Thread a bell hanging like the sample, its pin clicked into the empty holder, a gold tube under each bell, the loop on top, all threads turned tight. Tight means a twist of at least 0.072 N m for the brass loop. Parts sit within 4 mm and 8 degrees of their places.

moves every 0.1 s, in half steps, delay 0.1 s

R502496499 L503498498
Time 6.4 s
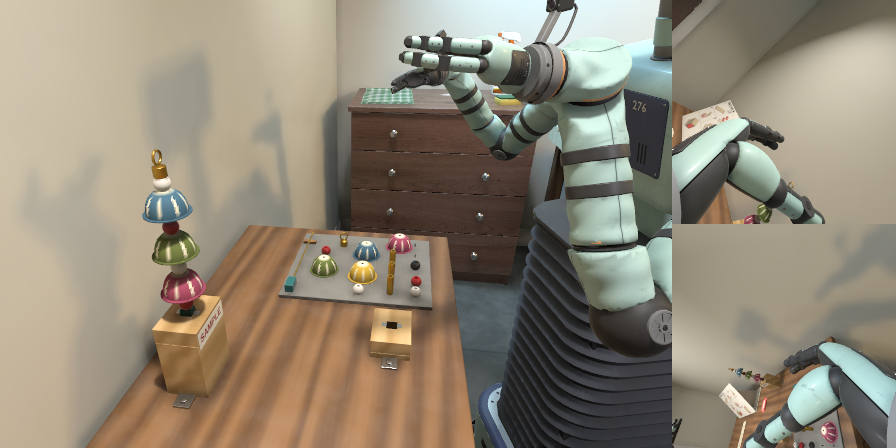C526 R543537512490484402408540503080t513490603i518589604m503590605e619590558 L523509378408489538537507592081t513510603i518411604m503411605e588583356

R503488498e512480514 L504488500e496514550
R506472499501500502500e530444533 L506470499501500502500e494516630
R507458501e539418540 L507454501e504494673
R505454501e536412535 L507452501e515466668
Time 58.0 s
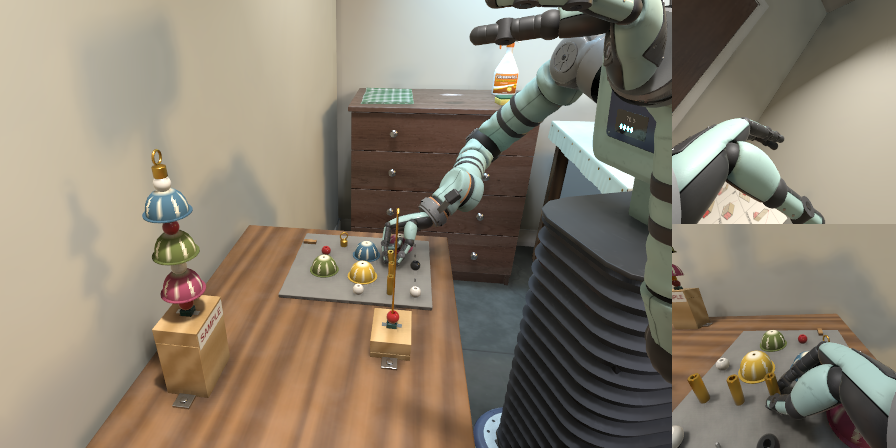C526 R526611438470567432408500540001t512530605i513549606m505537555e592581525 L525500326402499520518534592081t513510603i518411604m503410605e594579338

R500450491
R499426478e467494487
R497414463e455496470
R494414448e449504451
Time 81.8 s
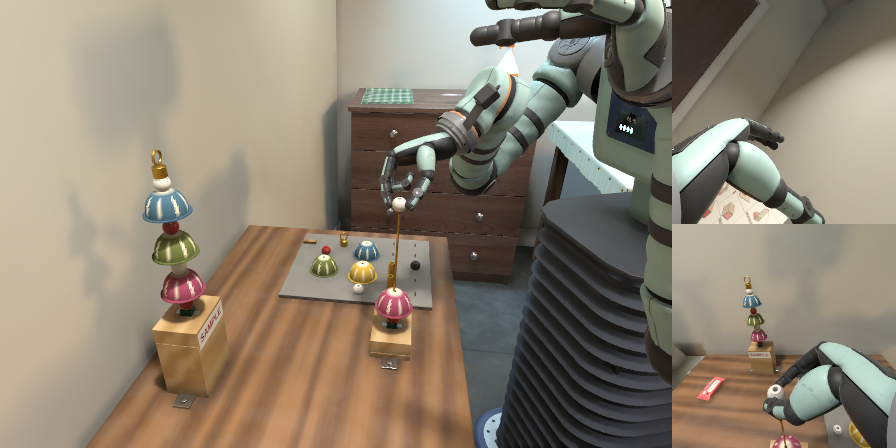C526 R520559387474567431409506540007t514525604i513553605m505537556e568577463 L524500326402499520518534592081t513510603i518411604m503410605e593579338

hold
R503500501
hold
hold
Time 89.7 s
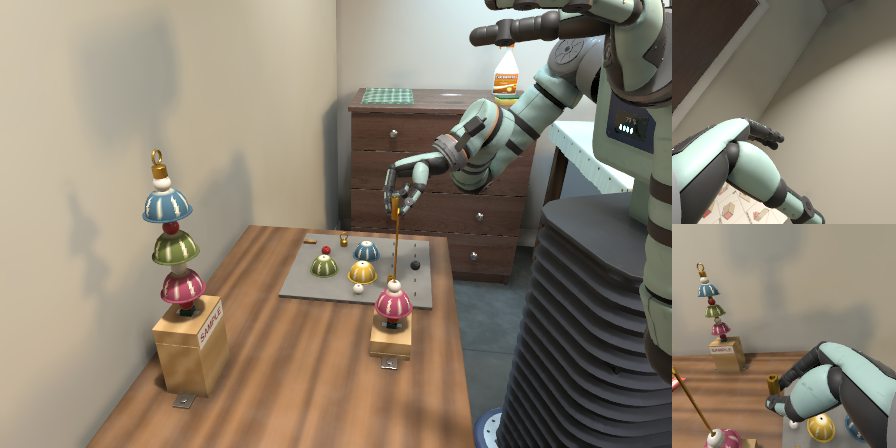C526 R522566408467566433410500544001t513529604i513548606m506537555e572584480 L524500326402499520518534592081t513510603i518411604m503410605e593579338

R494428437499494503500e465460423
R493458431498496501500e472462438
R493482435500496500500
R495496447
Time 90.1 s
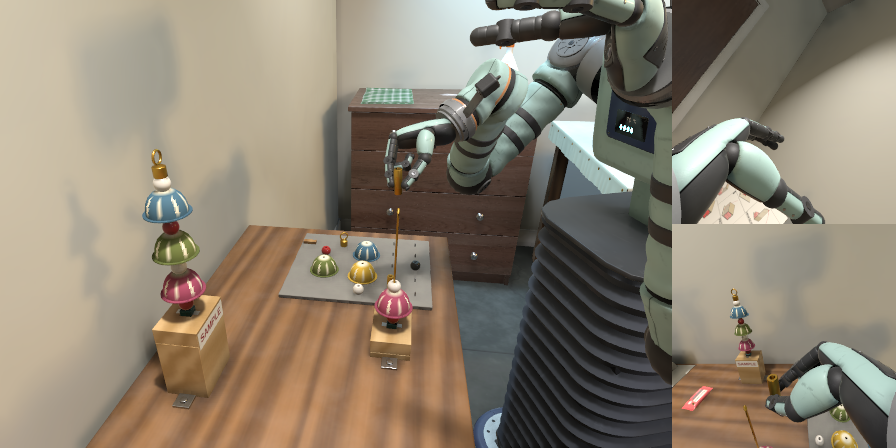C526 R521554393469566432409500541001t513529604i513548606m506537555e567576465 L525500326402499520518534592081t513510603i518411604m503410605e593579338

R497502467
hold
hold
R502498503498500501500
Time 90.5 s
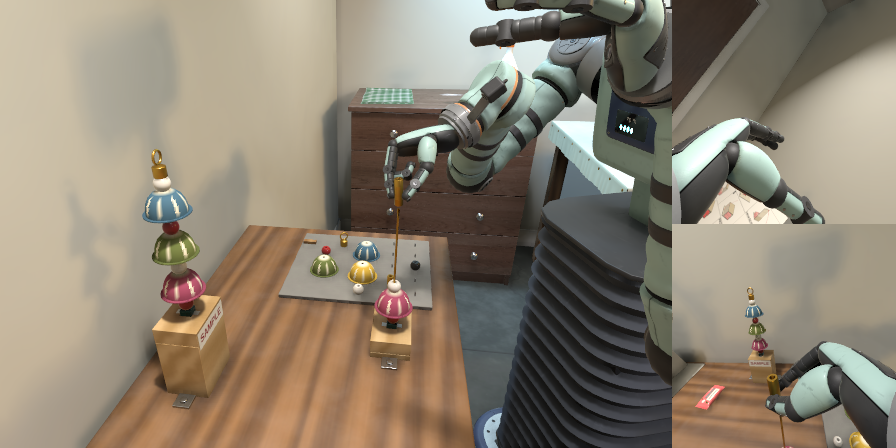C526 R520555386470566432408500540001t513529604i513548606m506537555e566575462 L525500326402499520518534592081t513510603i518411604m503410605e593579338

hold
hold
R502498503499500503500
R503498505497500506500
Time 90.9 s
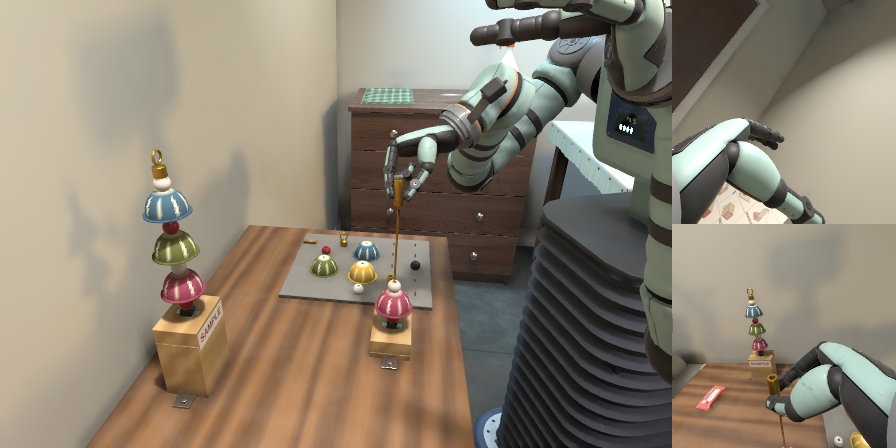C526 R520555386469566431408499540001t513529604i513548606m506537555e566575463 L525500326402499520518534592081t513510603i518411604m503410605e593579338

R505500504493500508500
R505504504493500508500
R503506505497500506500
R502506503
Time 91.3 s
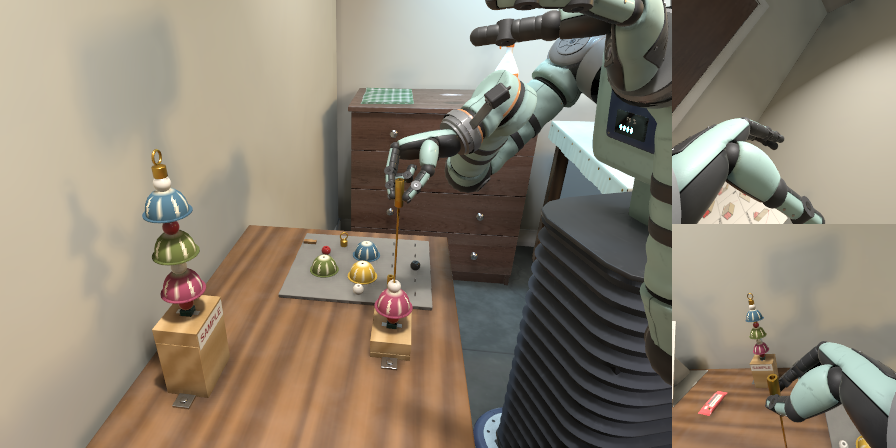C526 R520556387466561429409496540001t513529604i513548606m506537555e566576467 L525500326402499520518534592081t513510603i518411604m503410605e593579338

R501508502
R501510502
R504506502e496498509
hold
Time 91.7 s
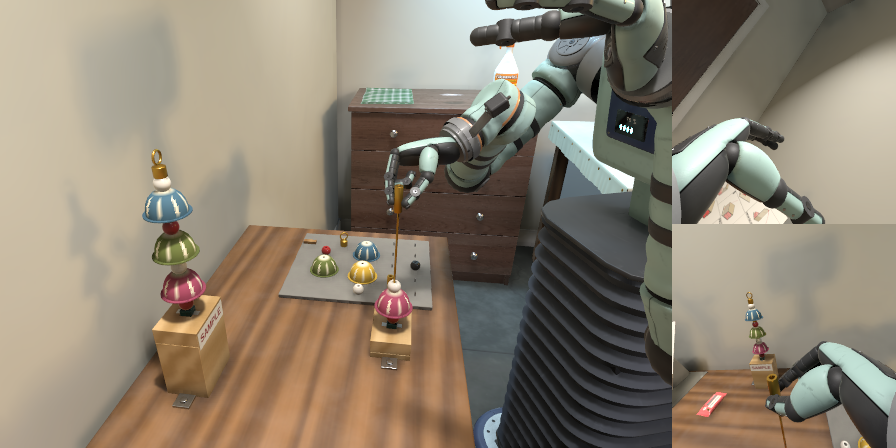C526 R520558387465561429409495540001t513529604i513548606m506537555e566577468 L525500326402499520518534592081t513510603i518411604m503410605e593579338

hold
R501498502
hold
hold
R502516503
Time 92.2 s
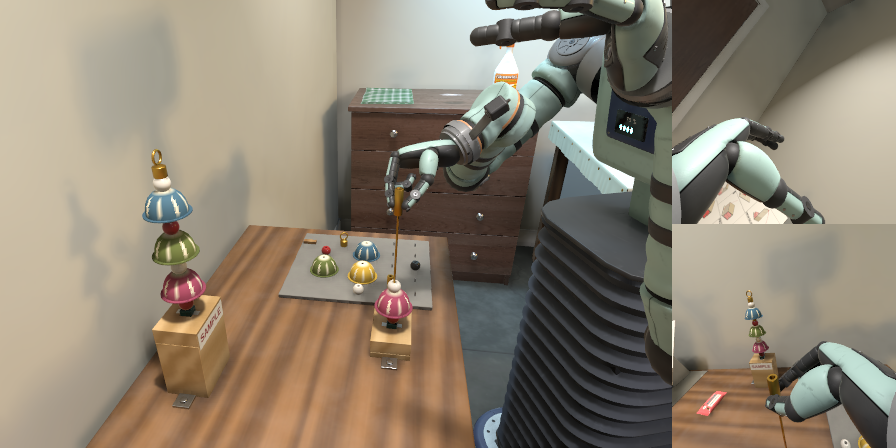C526 R520558387465561429409495540001t513529604i513548606m506537555e566576469 L525500326402499520518534592081t513510603i518411604m503410605e593579338

R501542502
R499572503e510516534
R501592502e514518540
R502586503e514516533
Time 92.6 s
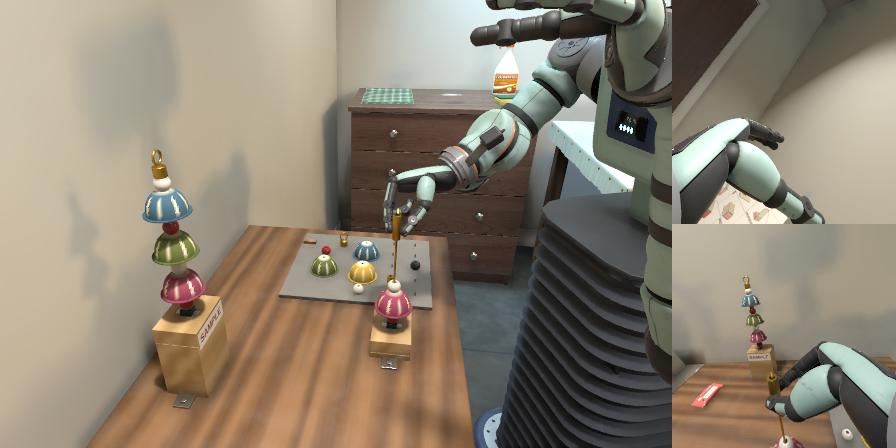C526 R520573387465561429409495541001t513529604i513548606m506537555e569580475 L525500326402499520518534592081t513510603i518411604m503410605e593579338

R502568503e511512524
R504546502e506508515
R504528502t501505499i501494498
R501512502t500502500i500498500
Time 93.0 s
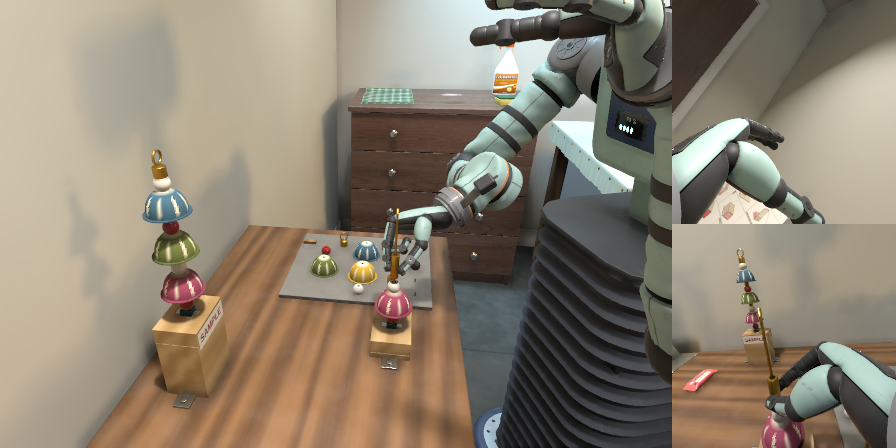C526 R520585387465561429409495540001t513529604i513548606m506537555e571582478 L525500326402500520518534592081t513510603i518411604m503410605e593579338

R501500502t500499500i500501500
R502494503t500499500
Rt500498499i500502499
R504496502t500498500i500503500
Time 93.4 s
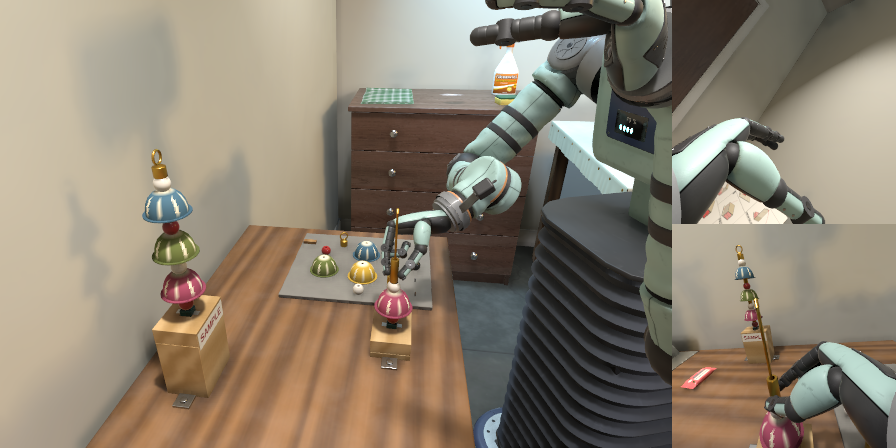C526 R520586387465561429409495540003t513527605i513550606m506537555e571582479 L525500326402499520518534592081t513510603i518411604m503410605e593579338

R504496502t500494500i499508500m500500501
R502494503t500494500m500500504
R504492507t500496500
R510484517m500500504
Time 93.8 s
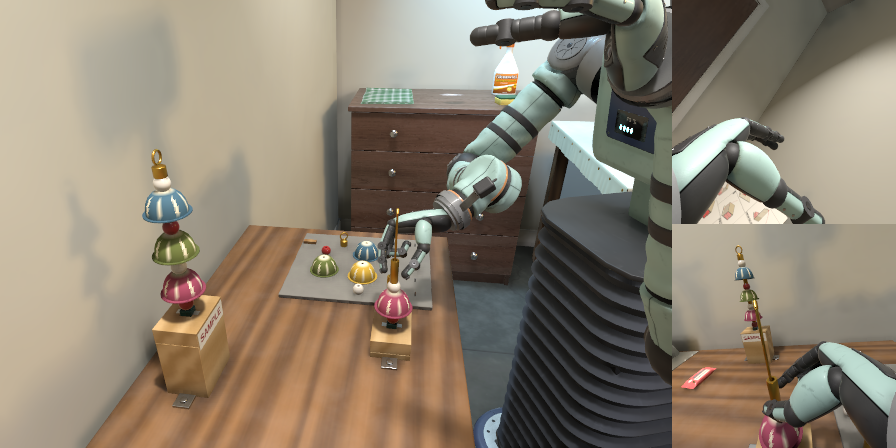C526 R521585388465561429409495540012t512522604i512557606m506537558e571583479 L524500326402499520518534592081t513510603i518411604m503410605e593579338

R513476532m500501503
R506476559t500494500i500506499m500500502e504500551
R491484586499498498500t500488500i500511499m500500502e500492581
R476500599t500485500i500515500e500482597
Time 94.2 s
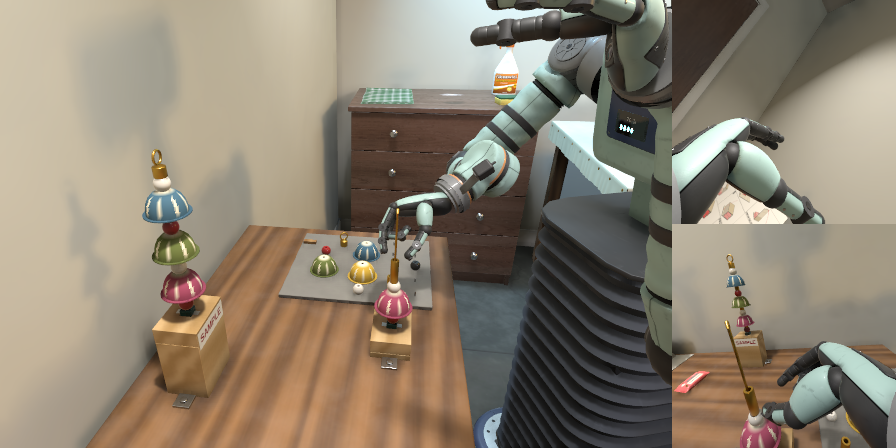C526 R521581400466561428408496540019t512517604i512562605m506537561e572583490 L525500326402499520518534592081t513510603i518411604m503410605e593579338

R463514601501498497500i500511500m500500502e503474602
R458520600501496497500e508466599
R456520601501496497500e511462597
R458520600501498497500e514458589
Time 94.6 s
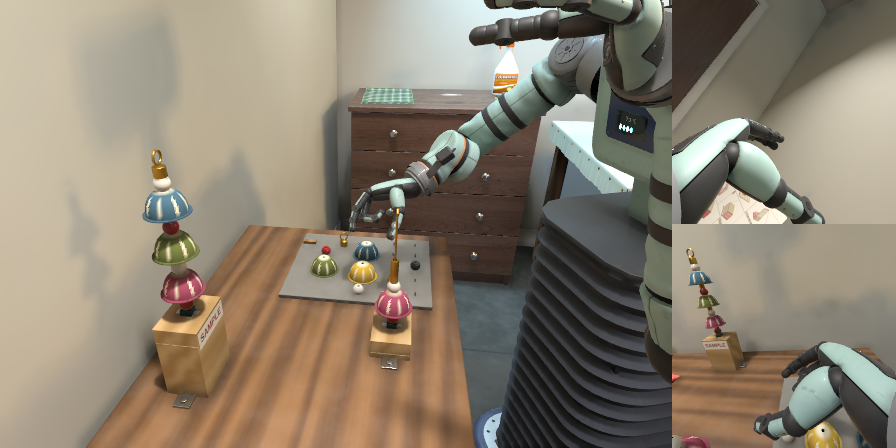C526 R511585422469562428407497537036t512506604i512573605m506537562e573576512 L524500326402500520518534592081t513510603i518411604m503410605e593579338

R458518600499498498500e516454581
R458518600499498498500e518452572
R458522595501498497500
R463538572
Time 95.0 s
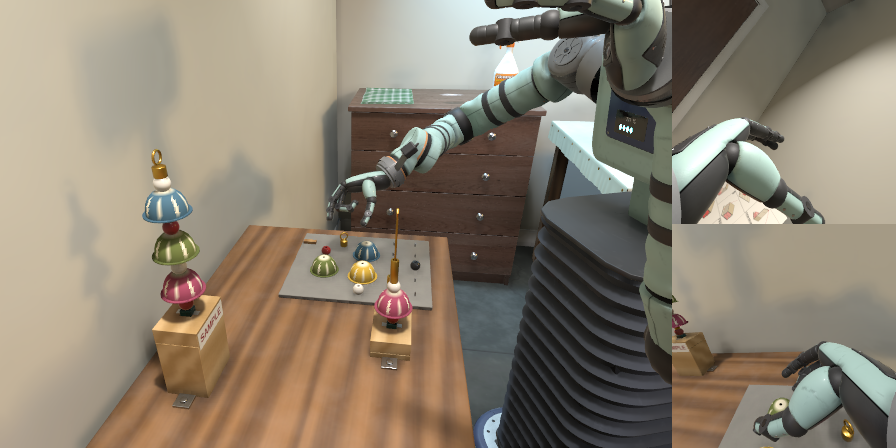C526 R501591443472562427407499536036t512506604i512573605m506537563e577566528 L525500326402499520518534592081t513510603i518411604m503410605e593579338

R470554545
R482552513500500500500
R493540492
R500522491502500499500
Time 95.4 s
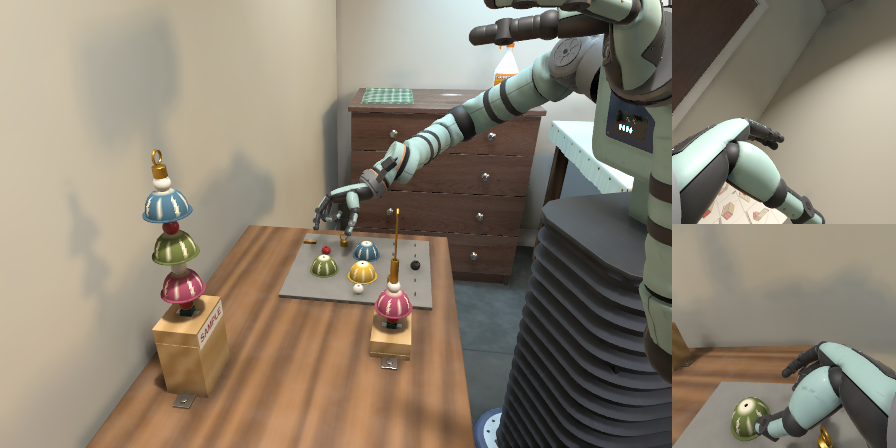C526 R496602447472562427406500535036t512506604i512573605m506537563e578569527 L524500326402500520518534592081t513510603i518411604m503410605e593579338

hold
R503498501500500500500
R503496501
R502498499
